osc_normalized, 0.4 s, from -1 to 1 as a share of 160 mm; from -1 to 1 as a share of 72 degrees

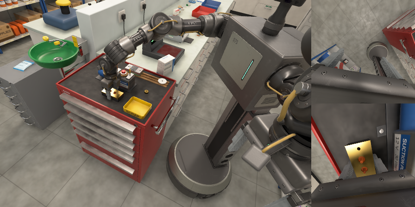R 684 -154 907, 0 0 -100, -62 -78 0, 54. L 421 478 1255, 0 0 -100, 0 -100 0, 110. Camera 664 564 1576, -22 -66 -72, -97 21 10

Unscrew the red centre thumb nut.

[0.004, 0.000, -0.023, 0.000, 0.001, -0.001, -0.29, 0.000, 0.000, 0.000, 0.000, 0.000, 0.000, -1.00]
